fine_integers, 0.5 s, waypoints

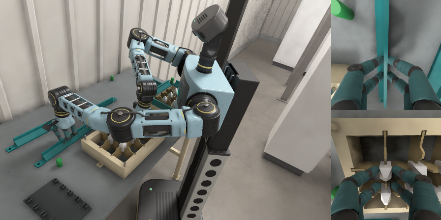R 281 7 79, 5 -1 -100, 56 83 2, 22, tips 19 -19 130, 19 18 130, -19 18 129, -19 -18 129. L 599 82 39, 0 0 -100, 86 -50 0, 1, tips 19 8 130, 19 -9 131, -19 -9 131, -19 8 131. Base. Camera 302 798 760, -13 -81 -57, -98 4 17
28081,708,7903,9131,29537,114,2153,1866,-1926,13039,1857,1847,13005,-1857,1819,12944,-1857,-1759,12936,59897,8187,3878,27214,15671,8,140,1857,833,13042,1857,-927,13080,-1857,-939,13095,-1857,814,13104,0,0,0

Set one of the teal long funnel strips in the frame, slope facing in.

28122,669,8986,9125,29530,103,3870,1863,-2710,13140,1857,2825,13188,-1857,1792,12939,-1857,-1733,12930,59901,8179,3901,27201,15734,80,0,1857,-211,12540,1857,901,12128,-1857,915,12125,-1857,-1081,12105,4,-16,5
